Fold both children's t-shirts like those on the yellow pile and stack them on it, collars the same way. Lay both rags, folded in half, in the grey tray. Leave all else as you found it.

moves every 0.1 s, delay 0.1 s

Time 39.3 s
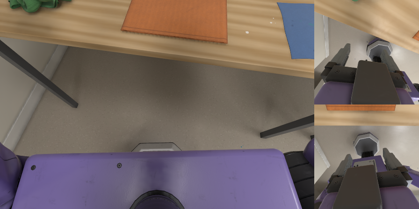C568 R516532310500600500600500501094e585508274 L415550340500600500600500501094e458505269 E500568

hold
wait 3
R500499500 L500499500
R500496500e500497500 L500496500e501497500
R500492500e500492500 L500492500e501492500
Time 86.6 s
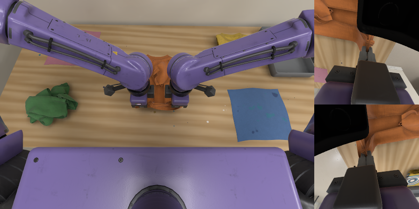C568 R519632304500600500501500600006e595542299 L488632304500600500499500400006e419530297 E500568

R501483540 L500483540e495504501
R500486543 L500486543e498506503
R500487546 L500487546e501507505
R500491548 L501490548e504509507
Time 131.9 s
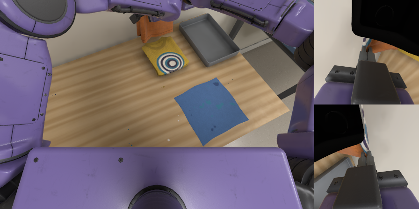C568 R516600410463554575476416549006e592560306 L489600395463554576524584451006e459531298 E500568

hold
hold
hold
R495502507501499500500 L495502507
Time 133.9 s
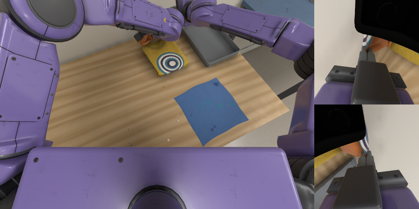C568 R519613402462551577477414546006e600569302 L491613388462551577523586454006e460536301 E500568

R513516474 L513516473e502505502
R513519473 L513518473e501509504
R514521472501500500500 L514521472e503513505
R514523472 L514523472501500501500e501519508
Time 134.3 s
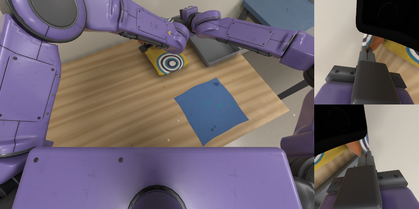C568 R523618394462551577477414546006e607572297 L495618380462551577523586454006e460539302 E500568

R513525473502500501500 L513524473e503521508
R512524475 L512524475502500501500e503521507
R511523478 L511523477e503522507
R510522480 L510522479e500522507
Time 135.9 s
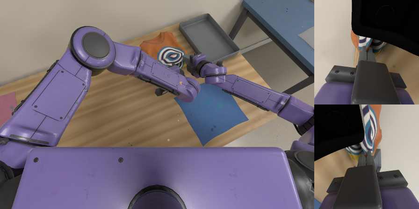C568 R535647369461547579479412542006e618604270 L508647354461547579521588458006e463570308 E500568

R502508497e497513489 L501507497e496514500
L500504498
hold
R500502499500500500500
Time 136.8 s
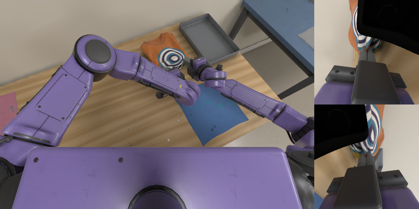C568 R536650368461547579479412542006e617608268 L508650354461546579521589458006e462574308 E500568

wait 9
R501497498499500500500 L500498498499500499500
R502495497498500499500 L501495497498500499500
R502495497
L501496498
hold
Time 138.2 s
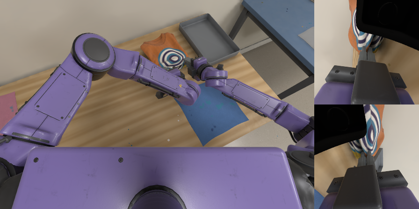C568 R536649367461548578479412543006e618606268 L508649353461548579521588457006e462573308 E500568

hold
hold
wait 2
R500500499500500500514 L500500500500500500514
R500500500
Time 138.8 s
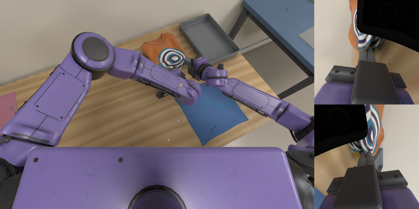C568 R536648367461549578478413544006e618606268 L508648353461548579521588457007e462573308 E500568

R500499500
hold
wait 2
L500499499
R500499498 L501499498499500500500
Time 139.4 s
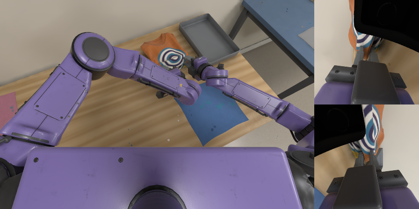C568 R536648367461549578478413544020e618606268 L508648353461548578521588457020e462573308 E500568

R501498496499500499500 L502498496498500499500
R503498493498500499500 L503498493497500499500
R505498490497500499500 L505497490497500499500
R506498488497500499500 L506497487497500499500
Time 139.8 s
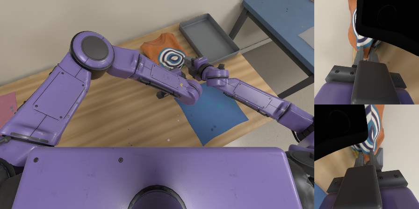C568 R537648366462550578478413545020e619605268 L509648351461550577522586455020e462572308 E500568

R506496486497500498500 L507497486497500498500e501500500
R506495487495501498500 L505495487496500497500
R505492487493502497500 L504493489494501497500
R503489488492502496500 L502489489492502496500
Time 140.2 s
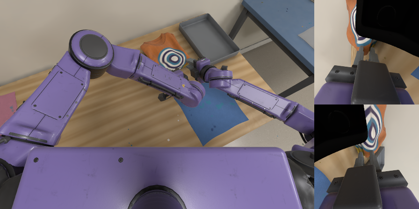C568 R539646361463555575476416549020e622601266 L511646347463555575524584451020e461571309 E500568

R501485486491502495500 L501485489491503496500
R501482486491503495500 L499482489491503496500
R500480485490503496500 L497479488491503496500
R502478486489506497500 L486475486490502494500e466479505
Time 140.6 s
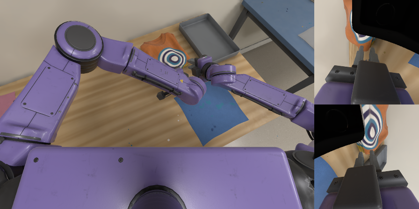C568 R540641357469564570474423558020e624597268 L511641343468564570526577442020e456565310 E500568

R506477487488510499500 L472472482490501492500e449477505
R509477488487513500500 L460470480490500491500e439475502
R511477488486515500500 L454469478490499491500e433477498
R511478489486516500500 L453470478489498490500
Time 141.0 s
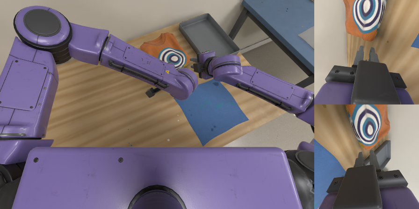C568 R542635353476572565480431569020e624594269 L503633338475572564531569434020e444560311 E500568

R511479490486516501500e496494512 L453471478489498491500
R511480491486516501500e495495513 L454473479489498491500
R511480491486516501500e494495514 L455474480490498491500
R510480491485516501500 L456476481490498490500
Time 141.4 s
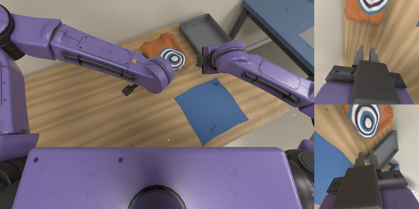C568 R545628350486581557494442581020e623592272 L488624331482582555539557427020e421554308 E500568

R510481491486516501500 L457478481490498490500
R509482492486516501500 L458480482489498490500
R509483492486516501500 L459482482489499491500e440507457
R509484492485516500500 L460484484489499491500e444512454
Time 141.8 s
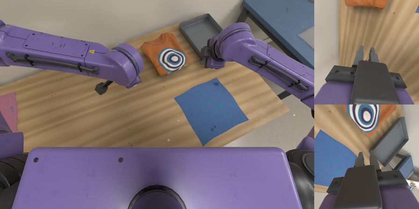C568 R549621346495590543511457590020e621588278 L473616324492590543546542422020e395553294 E500568

R509485492485516500500 L460487485489498491500
R508486493487515501500 L461489486490495492500
R507486493490515502500 L462491487491490494500
R507487493492515503500 L463492489492487495500
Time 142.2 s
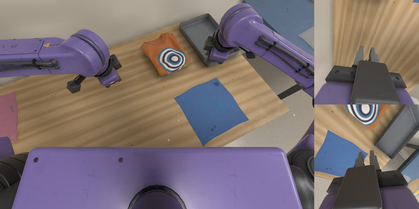C568 R551617344500595531525470592020e620585282 L462612320499594534552530420020e383556282 E500568

R507487493493516503500 L463493491492485496500
R507489494493516503500e500491503 L462493494492485497500
R507489494493516503500 L462494496492485497500
R506489494493515503500 L462494498492484497500
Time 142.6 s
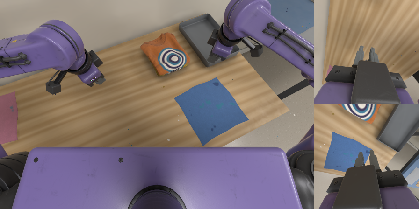C568 R554613342501597522544479587020e620580283 L449609317499597525567519428020e374558267 E500568

R506489494493515503500 L462494500492484497500
R506490494493515503500 L463495501492484497500
R505491495494515503500 L463496503492485497500
R505491495494515503500 L463497504492485497500
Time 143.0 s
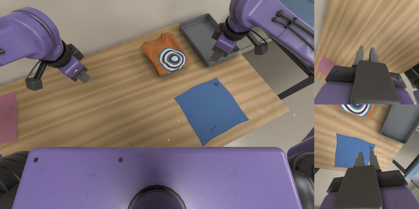C568 R555610340501599516557487581020e620577284 L438608317499599517578512438020e371560260 E500568

R504492496494515503500 L464498506492485497500
R503494497495512502500 L473499505494488498500
R502497498
L494500501
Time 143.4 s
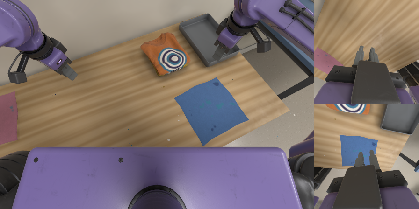C568 R557607339500600509570493571020e621573284 L427607319500600509587504450020e369563254 E500568

hold
hold
B498500497
B489500486
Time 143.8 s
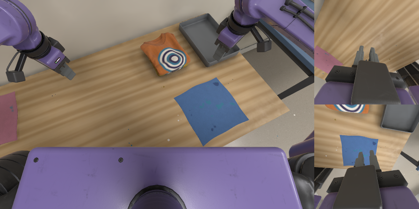C568 R557607339500600509570494571020e621573284 L427607319500600508587504451020e369563254 E500568

B476501470
L502498497 B463501457
R503497494 L503497495 B453501450
B449502443
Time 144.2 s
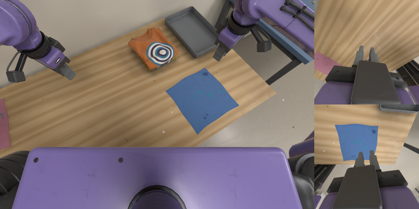C569 R557608338500600508570494571020e619573287 L427607319500600508587504451020e368563253 E500568

L499500499 B449502439
R500500501 B455501446
B465500459
R499501502 B479500474
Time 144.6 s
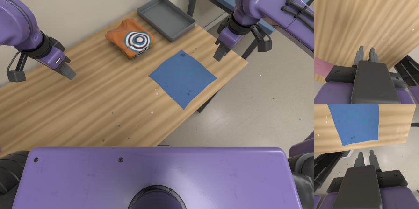C568 R557607339500600509570493571020e620573284 L427607320500600509587505451020e369563256 E500568

B492499491
R497502504 L498502503 B500499506
B502499518
B501499529
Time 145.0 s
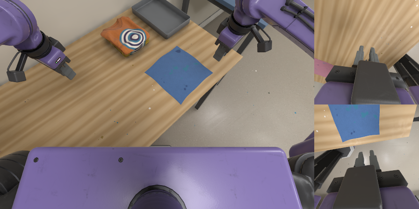C568 R557607339500600509570494571020e621573282 L427607319500600509587504451020e369563255 E500568

R499499498 L499499497 B500499540
B500499551
R498499500 B500499561
L498500501 B500499569
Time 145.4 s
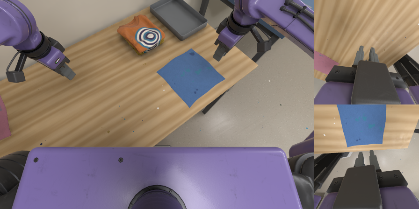C568 R557607339500600509570494571020e622573281 L427607319500600509587504451020e370563258 E500568

B499499575
R499500500500499500500 L499499499 B499499579
Re500504500 B500499581
B500499581
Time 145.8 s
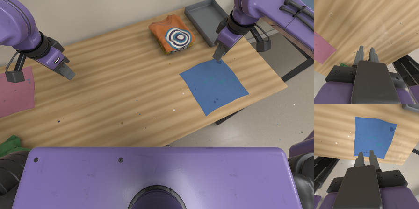C568 R556607339500600509570494571020e622573280 L426607319500600508587504451020e370563258 E500568

B500499580
B500499577
L500500499 B500499571
B500499564
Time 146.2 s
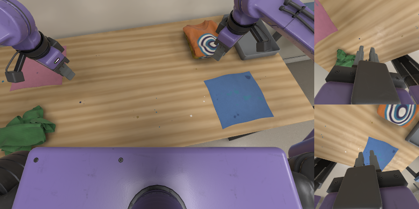C568 R556607339500600509570494572020e620574284 L426607319500600509587504451020e369563254 E500568

B500499555
L501500500 B500499546
R502500500 B500499535
B500499523
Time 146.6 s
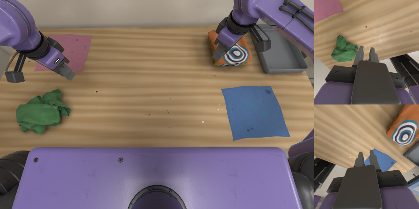C568 R556607339500600509570494571020e620574284 L427607319500600509587504451020e369563254 E500568

L502500501 B500499510
R502500499500501500500
hold
hold
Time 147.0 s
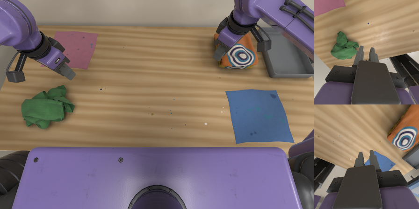C568 R557607339500600509570494571020e620574284 L427607319500600509587504451020e369563254 E500568

hold
hold
L492500501499494500530 B500500500
L485501503498489500500
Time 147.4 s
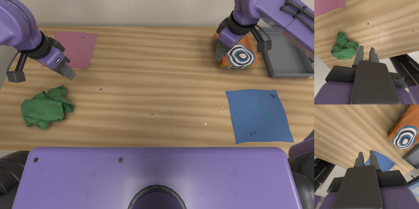C568 R557607339500600509570494571020e621574284 L426607319500600508587504452022e369563254 E500568

L478502504497484499500
L475503504497482499500
L475503503497482499500
L476504503497482499500
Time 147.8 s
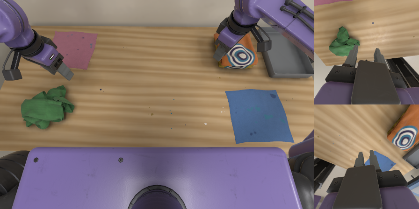C568 R557607339500600509570494571020e621574284 L419608320500600505595502469050e369564252 E500568

L477505502497482500500
L478506502497481500500
L478506502497482500500
L478507501498482499500
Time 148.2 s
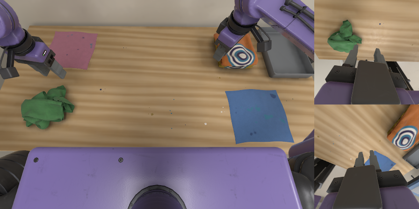C568 R557607339500600509570494571020e620574284 L412610321500600502599501488050e368565249 E500568

L479507501498483499500
L479508500499483500500
L480509500500484500500
L480511499500484500500
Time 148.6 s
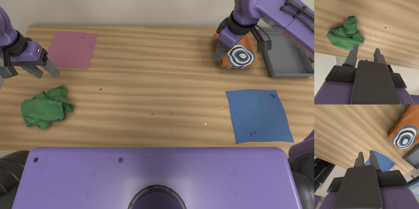C568 R557607339500600509570494571020e620574284 L405612321500600500600500507050e368567247 E500568

L481512499500484500500
L481514499500485500500
L481515499500485501500
L482516498500485500500
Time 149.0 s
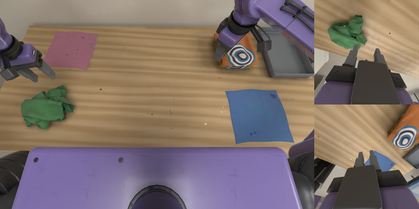C568 R557607339500600509570494571020e620574284 L399617321500600500597500525050e367569243 E500568

L483516497500484500500
L484516497500485500500
L488512498500489500500
hold
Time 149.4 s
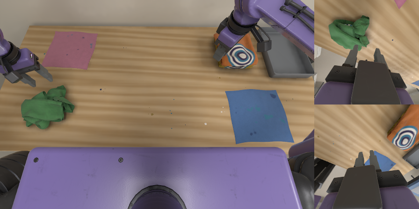C568 R557607339500600509570494571020e620574284 L394622320500600500592500540050e367571241 E500568

hold
hold
hold
R501493496501500500525 L501503498502493500495
R502486493502499500500 L501506496504486499500
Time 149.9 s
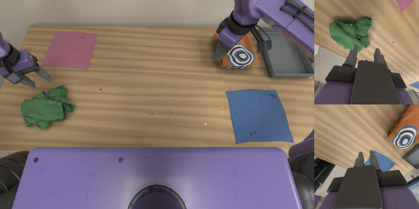C568 R557607339500600509570494571020e621574284 L393622320500600500591500542050e367571240 E500568

R502481490503499500500 L502509494506481498495
R503479488503499500500 L502509493507479498500
R502478488503499500500 L502509494507478498495
R503478489503499500500 L501510495506478498500
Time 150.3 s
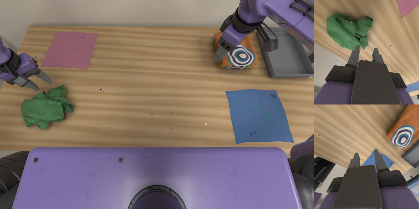C568 R557602336500599511570492571045e622571282 L394625319501600505582496557041e367573236 E500568

R503478489503498499500 L501510495506478497500
R503479489503498499500 L501510495506478497500
R502479488e504494495 L502510495507478497500
R502479488503499500500e503492494 L502510495507477498500
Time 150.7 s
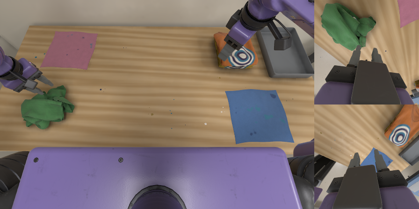C568 R558594332500599515568488572045e624567279 L394628317502599514563488577036e368576228 E500568

R503478489503499500500e503492494 L502510495507478498500
R503478489503499500500e504491493 L501511495507478497500e505504484
R503478489503498500500 L501511495507480496500
R502478488503498500500 L501511496507481496500
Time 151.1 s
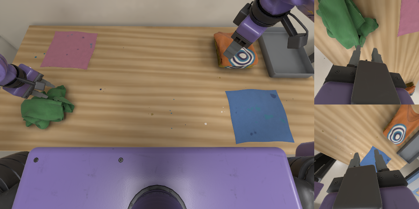C568 R559587328500598519567486573045e625564277 L394632315500598521542481589036e370578222 E500568

R502479488 L501511496507483495500
R503479488503499500500 L502511496507484495500
R503479489503499500500 L501510496507484495500
R503478489503499499500 L501510497507484495500
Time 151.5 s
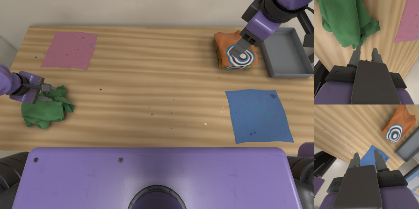C568 R560581325500598522566484573045e627561274 L395636314500596529523472593036e372580217 E500568

R503478489503499499500 L501511497507484495500
R502479489503499500500 L501511497507484495500
R501485492502499500500 L501508498505489496500
hold
